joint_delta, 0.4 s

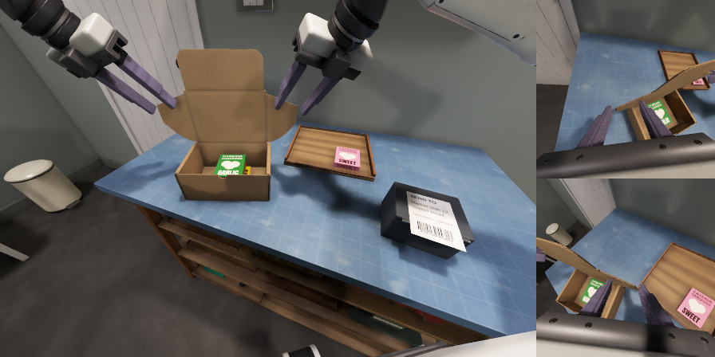R joints 117 47 -88 96 97 -77 55, 568 -170 200, 51 27 -82, 4 -96 -29, 62. L joints 94 25 -50 60 83 -95 10, 643 142 200, 34 -46 -82, -46 -84 28, 62. Torso joints 195. Base. Head -13 41. Camera 152 -18 352, 73 -16 -66, -22 -98 0

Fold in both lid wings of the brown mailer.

R500489499500492500510500 L495501502516500503513500 B500500500
